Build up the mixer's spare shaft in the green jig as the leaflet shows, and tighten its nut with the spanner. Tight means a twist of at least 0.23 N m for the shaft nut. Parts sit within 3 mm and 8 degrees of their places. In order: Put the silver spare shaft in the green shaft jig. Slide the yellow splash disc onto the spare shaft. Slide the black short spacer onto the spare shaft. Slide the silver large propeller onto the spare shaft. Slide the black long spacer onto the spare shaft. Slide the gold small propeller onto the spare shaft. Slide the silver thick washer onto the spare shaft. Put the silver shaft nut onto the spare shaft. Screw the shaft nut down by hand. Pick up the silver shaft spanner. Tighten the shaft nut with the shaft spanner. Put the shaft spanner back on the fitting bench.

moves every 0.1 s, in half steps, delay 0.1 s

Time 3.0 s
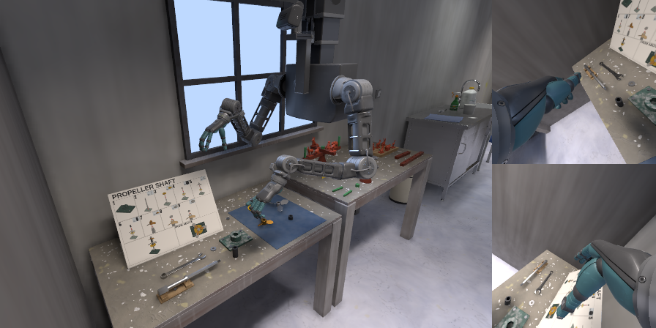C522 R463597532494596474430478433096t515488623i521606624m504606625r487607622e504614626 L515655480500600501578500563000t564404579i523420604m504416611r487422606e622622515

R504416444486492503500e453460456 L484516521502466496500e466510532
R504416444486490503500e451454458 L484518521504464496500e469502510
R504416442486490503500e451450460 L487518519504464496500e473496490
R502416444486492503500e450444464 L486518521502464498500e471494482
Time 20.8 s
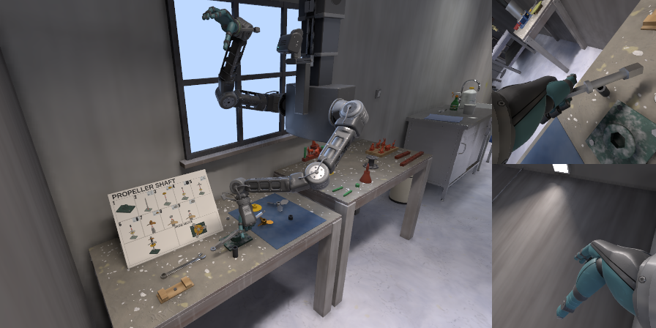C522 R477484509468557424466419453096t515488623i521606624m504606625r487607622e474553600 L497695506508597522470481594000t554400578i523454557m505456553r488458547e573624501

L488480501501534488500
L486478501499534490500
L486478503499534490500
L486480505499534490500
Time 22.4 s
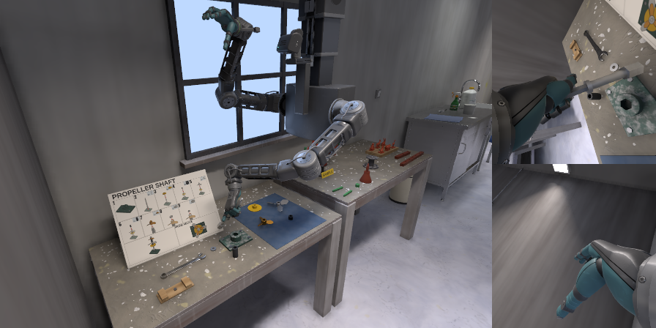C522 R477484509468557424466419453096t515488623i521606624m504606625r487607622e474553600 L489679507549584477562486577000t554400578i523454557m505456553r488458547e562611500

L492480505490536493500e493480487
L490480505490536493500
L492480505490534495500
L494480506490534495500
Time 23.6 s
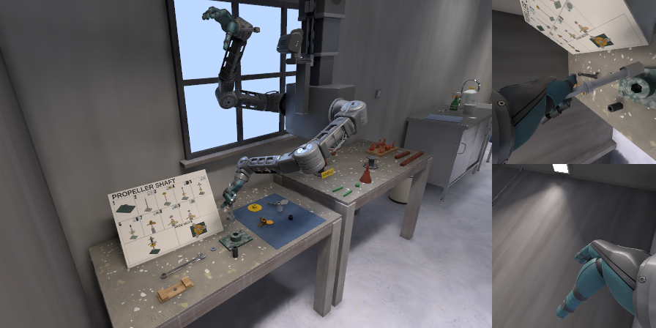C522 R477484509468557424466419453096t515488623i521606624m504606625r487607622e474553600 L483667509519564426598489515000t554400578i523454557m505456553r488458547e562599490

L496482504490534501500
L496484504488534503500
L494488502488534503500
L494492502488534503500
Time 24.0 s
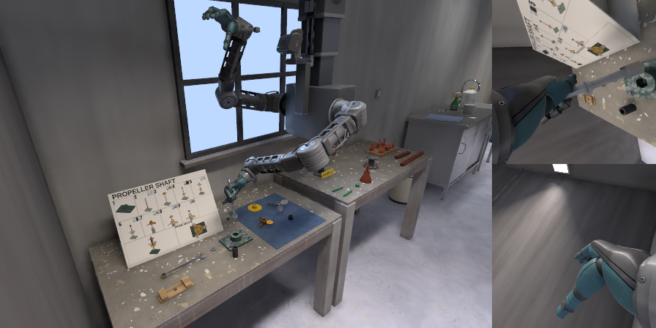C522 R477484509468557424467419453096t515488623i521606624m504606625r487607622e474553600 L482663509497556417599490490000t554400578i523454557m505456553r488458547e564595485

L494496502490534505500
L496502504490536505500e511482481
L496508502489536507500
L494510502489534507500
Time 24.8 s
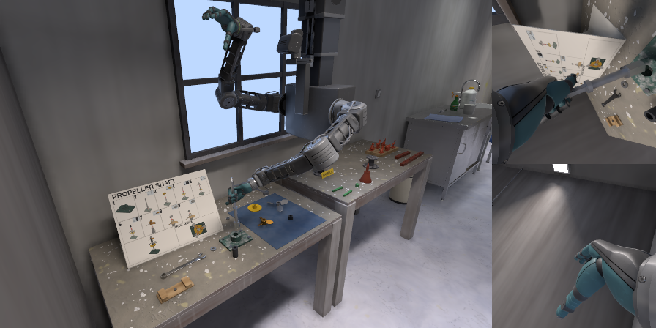C522 R477484509468557424466419453096t515488623i521606624m504606625r487607622e474553600 L478665509456540420586492449000t554400578i523454556m505456553r488458547e570592479

L500498502502500498500
L500498500
hold
hold
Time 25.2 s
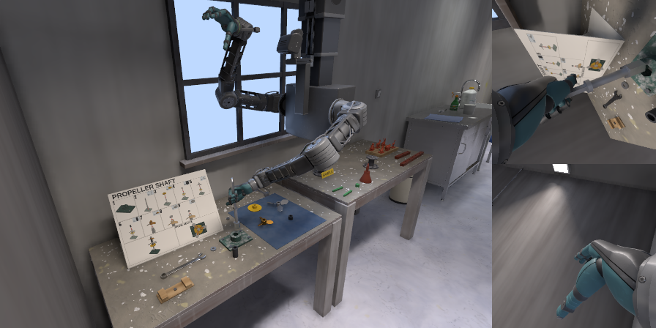C522 R477484509468557424466419453096t515488623i521606624m504606625r487607622e474553600 L478666510456540420585492448000t554400578i523454556m505456553r488458547e570592479

hold
L498498500
L496498498
hold
hold
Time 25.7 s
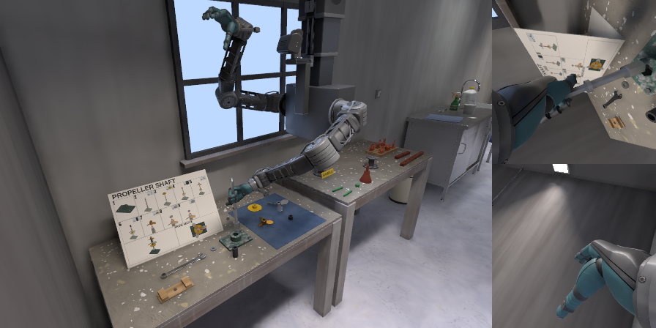C522 R477484509468557424466419453096t515488623i521606624m504606625r487607622e474553600 L478666509456541420585492448000t554400578i523454556m505456553r488458547e570592479

hold
L498506496500508502500
L497514492500516506500e509498493
L497520486501520508500
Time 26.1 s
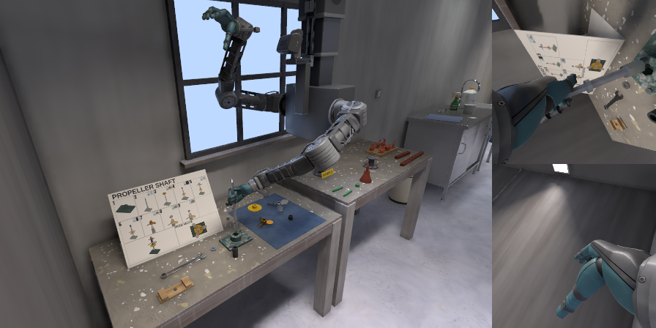C522 R477484509468557424466419453096t515488623i521606624m504606625r487607622e474553600 L477667508450539422583493444000t554400578i523454556m505456553r488458547e571592478

L495520488501522510500
L497520492502516506500
L500518496
L500512500502502500500
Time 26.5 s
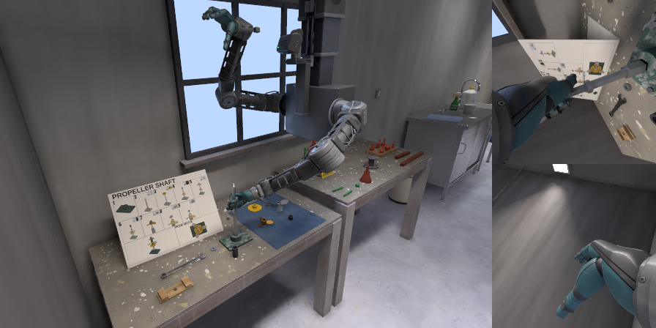C522 R477484509468557424466419453096t515488623i521606624m504606625r487607622e474553600 L476672507440536428576497435000t554400578i523454556m505456553r488458547e574594477

L498510500
L498508500
L500506502
hold
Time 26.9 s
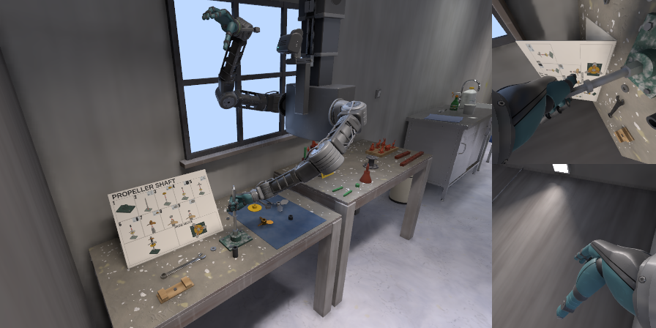C522 R477484509468557424466419453096t515488623i521606624m504606625r487607622e474553600 L476674507440536429576498435000t554400578i523454556m505456553r488458547e573595477

L500500500
hold
hold
L500504500
L500512498
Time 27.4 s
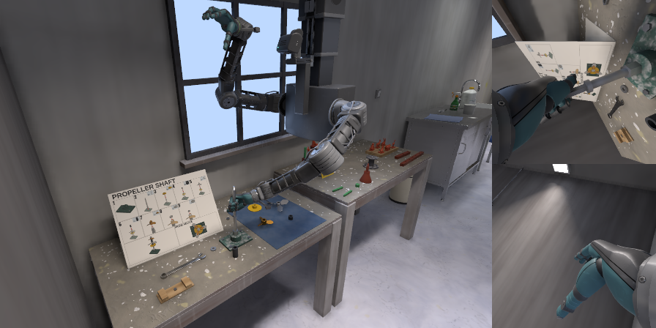C522 R477484509468557424466419453096t515488623i521606624m504606625r487607622e474553600 L476674507440536429576498435000t554400578i523454556m505456553r488458547e573596478

L500516500e510522503
L500514500e514528503
L500514500e508520505
L498514500e500510506
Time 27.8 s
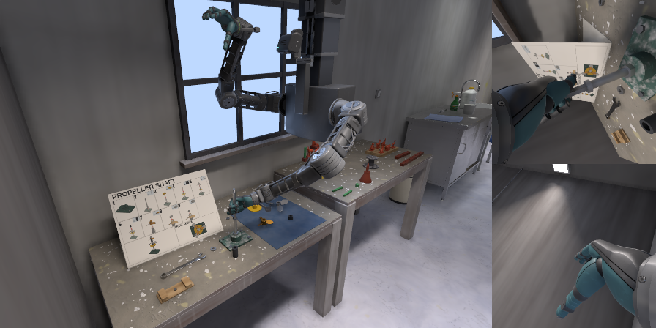C522 R477484509468557424466419453096t515488623i521606624m504606625r487607622e474553600 L476678507440536429576498435000t554400578i523454556m505456553r488458547e575601479

hold
hold
L506506498
hold
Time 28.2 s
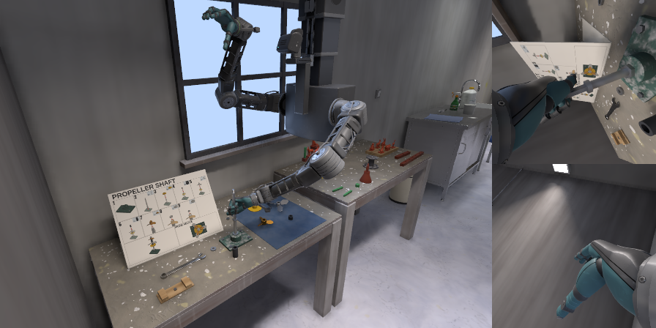C522 R477484509468557424467419453096t515488623i521606624m504606625r487607622e474553600 L476678507440537429576498435000t554400578i523454556m505456553r488458547e575601479

L504508500498500500500i500499498m500498498r500499498
L504508500t503501500i500501509m500502511r500503511
Lt507503501i499492532m500494536r501498535
Lt509504502i500471546m500467556r500474554
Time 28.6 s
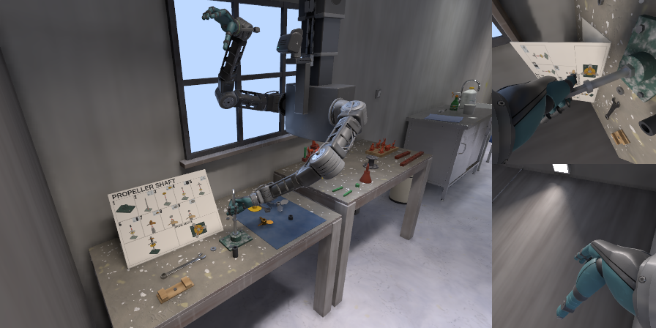C522 R477484509468557424467419453096t515488623i521606624m504606625r487607622e474553600 L476679507440537429576498435000t557401578i523457566m505459564r488462559e575601479

Lt508504502i499464538m500462546r499464546
Li499474518
Li502486505m500486506r499481507
Lm500492502
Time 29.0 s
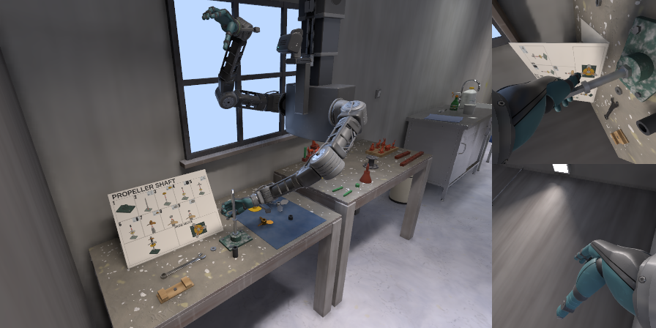C522 R477484509468557424466419453096t515488623i521606624m504606625r487607622e474553600 L476679507440536429576497435000t564404580i522422604m505421611r487425605e575601479

hold
Lm500496500
hold
hold
hold
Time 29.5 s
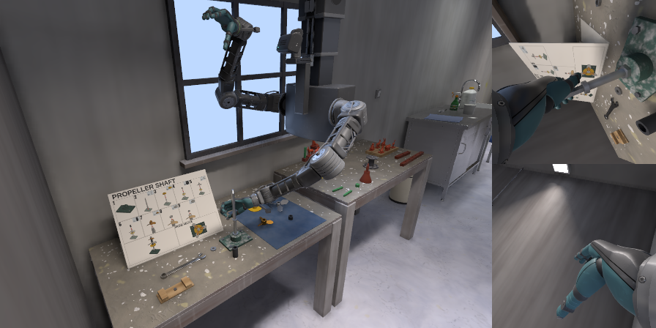C522 R477484509468557424467419453096t515488623i521606624m504606625r487607622e474553600 L476679507440536429576497435000t564404580i523420605m505416611r487422605e575601479

L502500500
hold
L504500500
hold
L502500502
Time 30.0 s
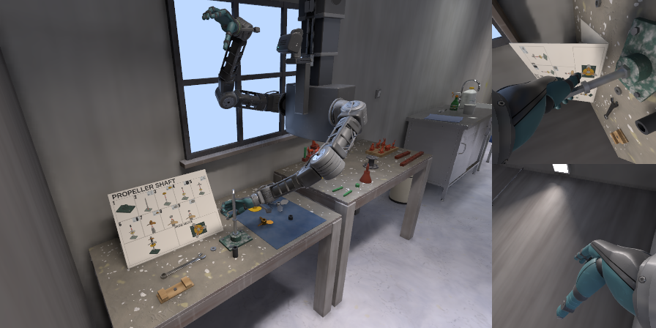C522 R477484509468557424466419453096t515488623i521606624m504606625r487607622e474553600 L477679507440536429576497435000t564404580i523420605m505416611r487422605e576601479

L502500502
hold
L502500500
L502500502
L504500502
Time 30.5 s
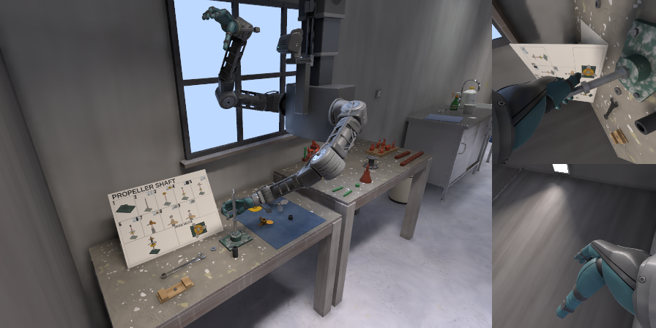C522 R477484509468557424467419453096t515488623i521606624m504606625r487607622e474553600 L477679507440536429576497435000t564404580i523420605m505416611r487422605e576601479

hold
L502500500
L502500504
L505500508
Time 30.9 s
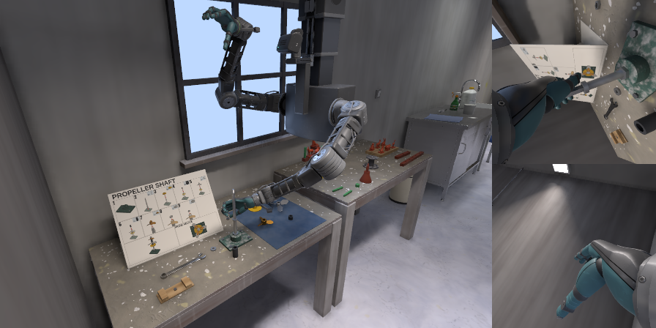C522 R477484509468557424467419453096t515488623i521606624m504606625r487607622e474553600 L478679507440536429576497435000t564404580i523420605m505416611r487422605e576601479

L507498513
L507498513
L509500519
L514500525
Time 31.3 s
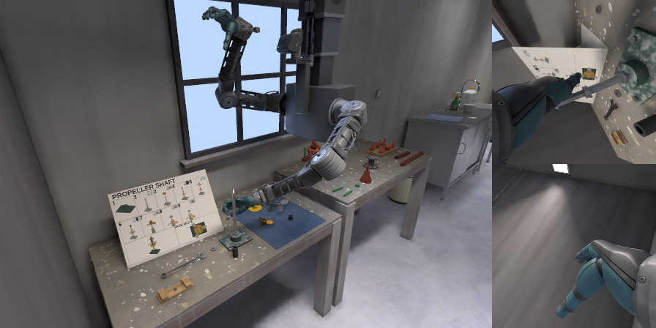C522 R477484509468557424467419453096t515488623i521606624m504606625r487607622e474553600 L479679510440536429576497435000t564404580i523420605m505416611r487422605e576602479

L520500534e496506506
L525500540e495508508
L532500550e497512510
L540500557e497516512
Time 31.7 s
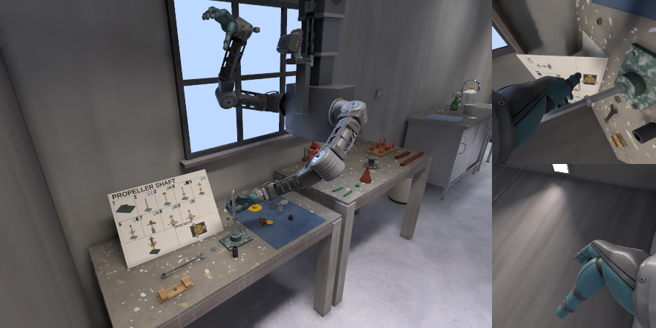C522 R477484509468557424467419453096t515488623i521606624m504606625r487607622e474553600 L484679518440536429576497435000t564404580i523420605m505416611r487422605e576604480

L538500553
L527500540
L515500521
hold
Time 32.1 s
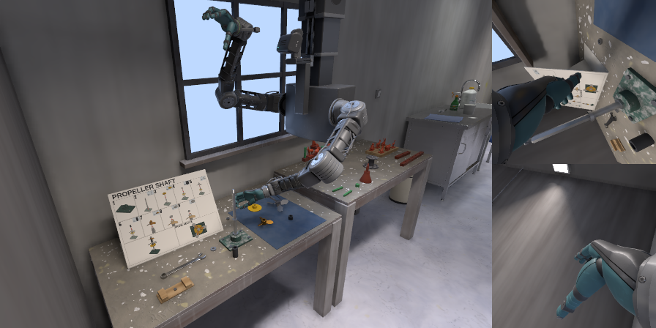C522 R477484509468557424466419453096t515488623i521606624m504606625r487607622e474553600 L491679528440536429576497435000t564404580i523420605m505416611r487422605e576607482

L500498500
hold
L500500500
hold
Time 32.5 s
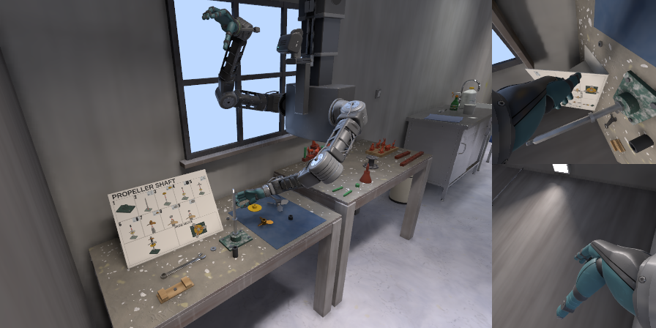C522 R477484509468557424467419453096t515488623i521606624m504606625r487607622e474553600 L491679528440536429576497435000t564404580i523420605m505416611r487422605e576607482

hold
hold
hold
Lt502502501i500499502
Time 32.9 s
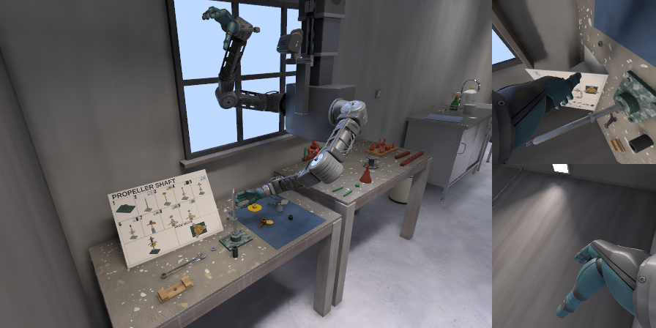C522 R477484509468557424467419453096t515488623i521606624m504606625r487607622e474553600 L491679528440536429576497435000t564404580i523420605m505416611r487422605e576607482

Lt510517511i498495510m500509497r500503499
Lt508548530i495486518m500524488r501517493
Lt484577541i493479516m500535477r502531478
Lt447585533i494482508m501530469r503532467
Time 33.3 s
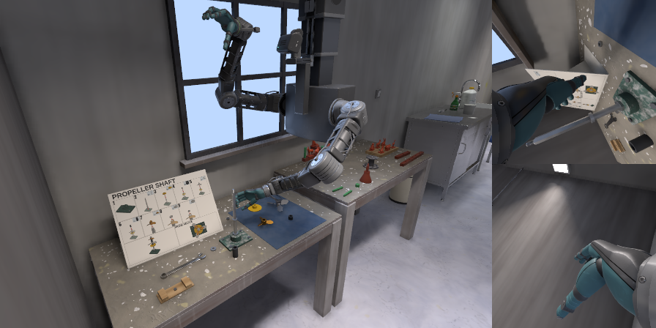C522 R477484509468557424466419453096t515488623i521606624m504606625r487607622e474553600 L491679528440536429576497435000t575432599i520408620m505432604r487433601e576607482

Lt445565515i497491501r502520470
Lt461534502
Lt483515497m501502495r500502493
Lt495506499m500501497r500501497
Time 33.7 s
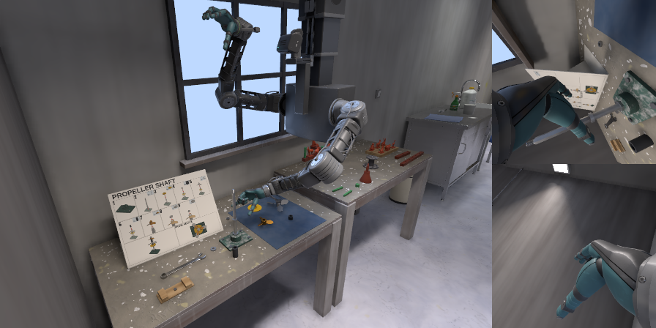C522 R477484509468557424466419453096t515488623i521606624m504606625r487607622e474553600 L491679528440536429576497435069t517509624i516395624m506456576r490459568e576607482

Lt498503499
Lt500499500i500502500
L501502508504498496500t499487501i499517501
L503506518513496491500t499484501i499517501
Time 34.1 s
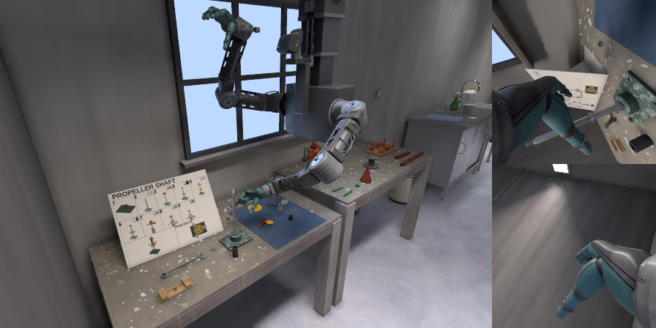C522 R477484509468557424466419453096t515488623i521606624m504606625r487607622e474553600 L491679528440536429576497435069t515510623i516397624m506456574r490460566e575607483

L504510528519492485500t500486501i500515501
L506514534523490482500t500489500i500512500e491504509
L507516539528490480500t500488500i500506500e491504509
L507514539530490478500t500494500i500505500e493506510
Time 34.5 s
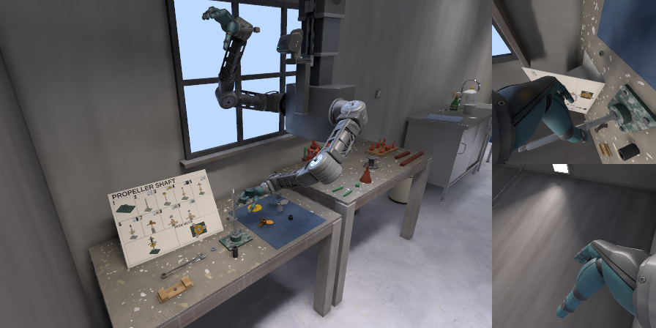C522 R477484509468557424466419453096t515488623i521606624m504606625r487607622e474553600 L493682535450553432579498439041t515493625i515417625m506456574r490460566e574609484

L507514537530490478500t500496500i500503500e495508510
L505516536528490480500t500501500i500502500e497508510
L506516534527490482500t501492499i501509499m500500499r500500499e497508510
L505516536529490482500t500498500i500501500m501500500r501500500e499510508
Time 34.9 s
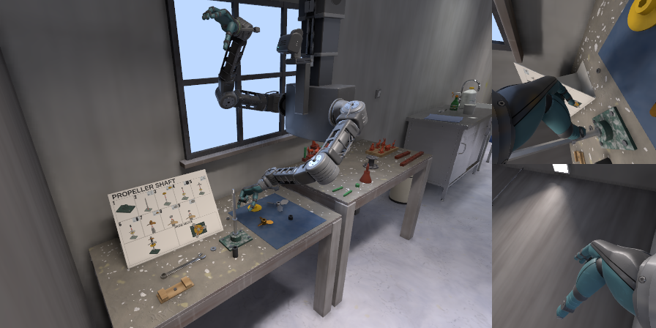C522 R477484509468557424467419453096t515488623i521606624m504606625r487607622e474553600 L495686543464573442584498445034t515488625i515421625m506456574r490460566e573610487

L506516534531490482500t501492499i501508499m500500499r500500499e499510508
L506516534531490484500t500502500i500496500m500500501r500500501
L506516534531490484500
L508518535529490484500i499495501
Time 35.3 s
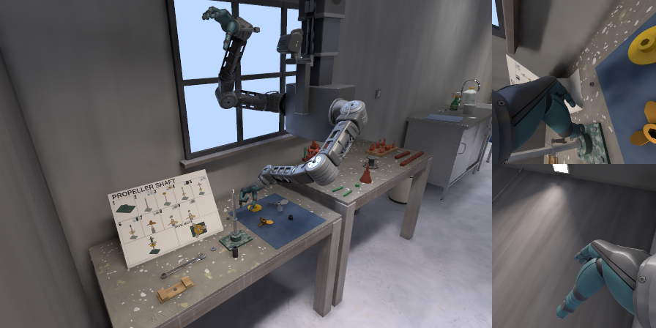C522 R477484509468557424467419453096t515488623i521606624m504606625r487607622e474553600 L496691552479589459588499452027t516483624i516425625m506457574r490460566e574613488

L508518535529490484500
L508518535531490484500
L506518532533490486500
L506518532533490488500e506512504
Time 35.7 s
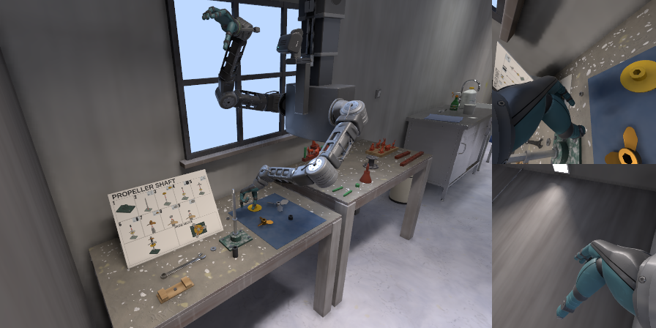C522 R477484509468557424466419453096t515488623i521606624m504606625r487607622e474553600 L498695560492597479591498458031t515485624i515421626m506456575r490460567e575617490

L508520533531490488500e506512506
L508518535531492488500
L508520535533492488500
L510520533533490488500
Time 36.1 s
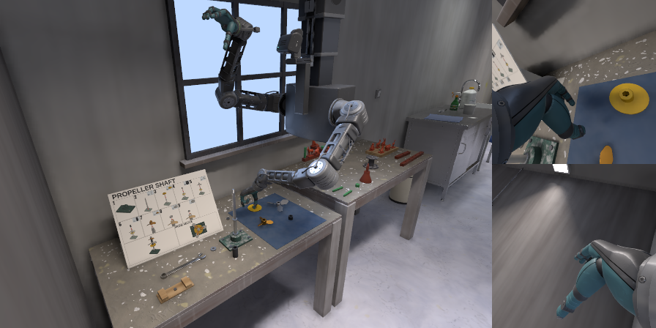C522 R477484509468557424467419453096t515488623i521606624m504606625r487607622e474553600 L500699569502600503593499464031t515485624i515421626m506456575r490460567e577620492

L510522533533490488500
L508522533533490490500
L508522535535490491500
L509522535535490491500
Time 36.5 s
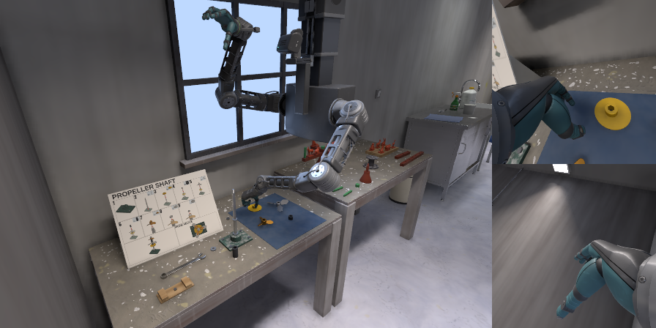C522 R477484509468557424467419453096t515488623i521606624m504606625r487607622e474553600 L502704577508596528596500472031t515485624i515422626m506456575r490460567e579624495

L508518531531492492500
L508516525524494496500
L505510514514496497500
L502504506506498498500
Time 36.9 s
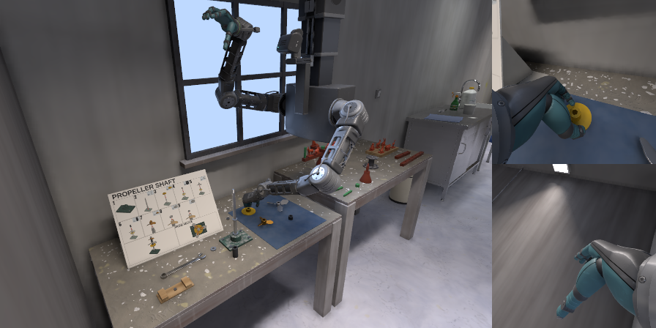C522 R477484509468557424466419453096t515488623i521606624m504606625r487607622e474553600 L504707584511587548597500477031t515485624i515422626m506456575r490460567e580627497

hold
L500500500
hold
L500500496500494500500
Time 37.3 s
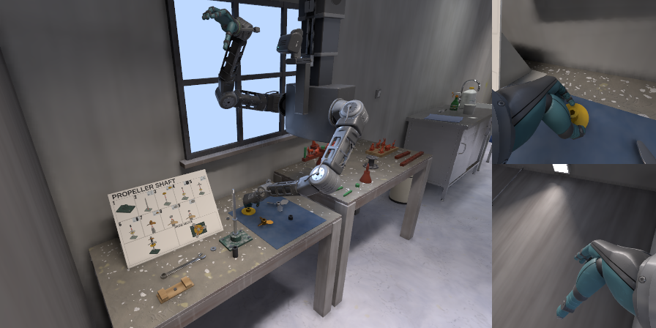C522 R477484509468557424467419453096t515488623i521606624m504606625r487607622e474553600 L504707584511587549597500478031t515485624i515422626m506456575r490460567e581627497

L499500490500484500500
L499502486500476500500
L497502482500470500500
L496502478500468500500
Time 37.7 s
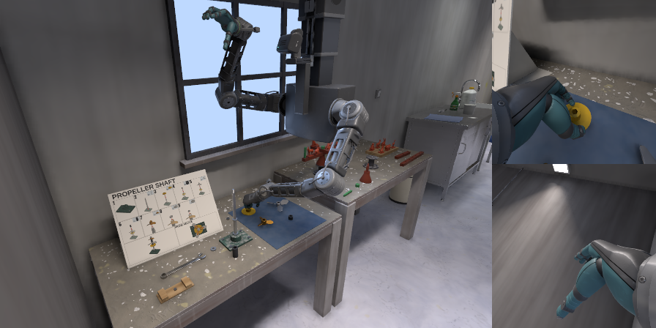C522 R477484509468557424466419453096t515488623i521606624m504606625r487607622e474553600 L504707582505587550600500490031t515485624i515422626m506456575r490460567e591634500

L498500478500468500500
L497500480498468500500e552532530
L495500482500466500500e546528533
L495500482500470500500
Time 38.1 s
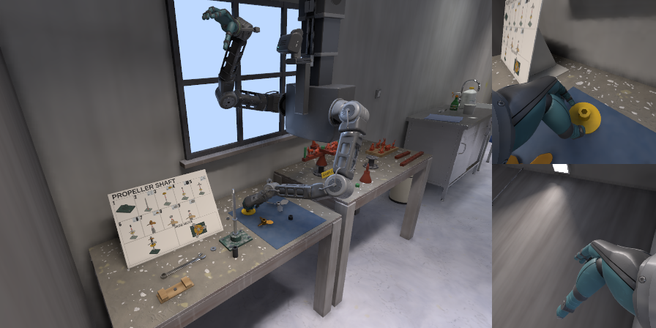C522 R477484509468557424466419453096t515488623i521606624m504606625r487607622e474553600 L502707577491586549598500518031t515485624i515422626m506456575r490460567e602641506

L497500486500476500500
L499500490498484502500
hold
hold
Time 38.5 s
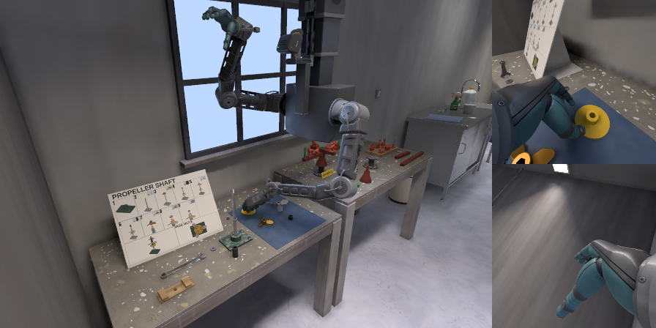C522 R477484509468557424466419453096t515488623i521606624m504606625r487607622e474553600 L502707575485587548596500530031t515485624i515422626m506456575r490460567e607644511

hold
hold
L500502502
L502502504
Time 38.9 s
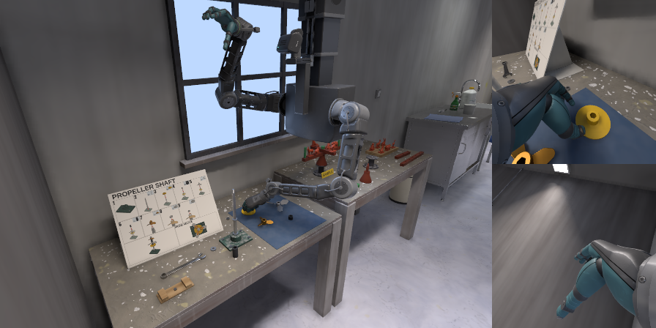C522 R477484509468557424466419453096t515488623i521606624m504606625r487607622e474553600 L502707575485587547596501530031t515485624i515422626m506456575r490460567e607644511

hold
hold
hold
L497504512t500498500i500501500
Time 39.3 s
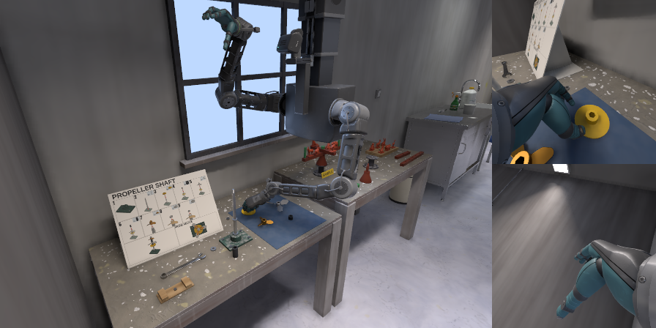C522 R477484509468557424467419453096t515488623i521606624m504606625r487607622e474553600 L502707575485587547596501530031t515485624i515422626m506456575r490460567e607644511

L494510524t500492499i501507499m500500499r500500499
L492514533t500497500i500503500
L492516533t500492499i501508499
L492518527t500501500i500499500
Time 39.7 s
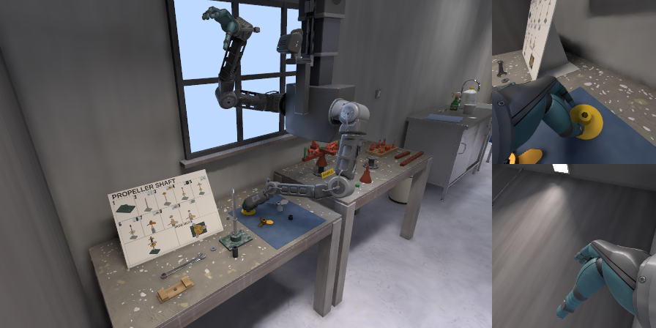C522 R477484509468557424466419453096t515488623i521606624m504606625r487607622e474553600 L500711582485587547596501529022t515479624i516428625m506457574r490460566e605646517

L496520522m500500501
L497516514
L500512506t500502501
L498506502
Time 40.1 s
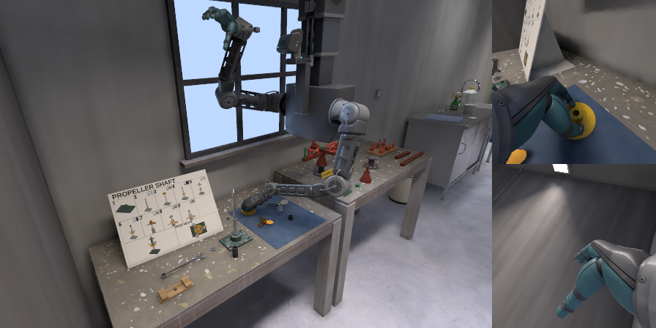C522 R477484509468557424467419453096t515488623i521606624m504606625r487607622e474553600 L500714585485587547596501530026t515481624i515425625m506457575r490460566e604647521

hold
hold
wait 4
L500500498
hold
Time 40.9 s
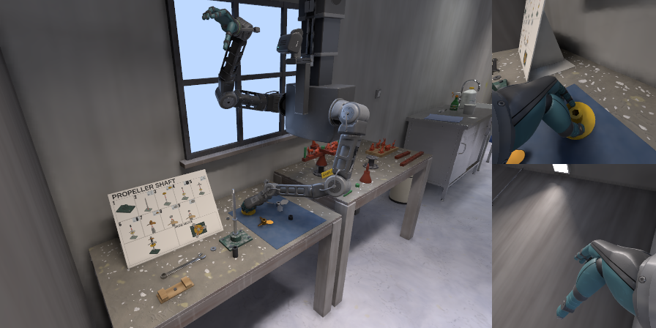C522 R477484509468557424467419453096t515488623i521606624m504606625r487607622e474553600 L499714585485587547596501530026t515482625i515425625m506457575r490460566e604647521

hold
hold
Lt500494500i500504501
hold
Lt500494500i500504500
